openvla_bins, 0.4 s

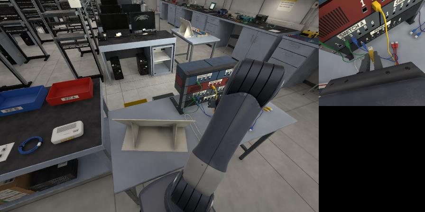R 347 -16 822, -2 -1 100, 100 -4 2, 13. Base. Head -20 45. Camera 753, 0 -71 -71

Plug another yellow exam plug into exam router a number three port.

125 70 85 128 101 102 1 128 128 128 128 128
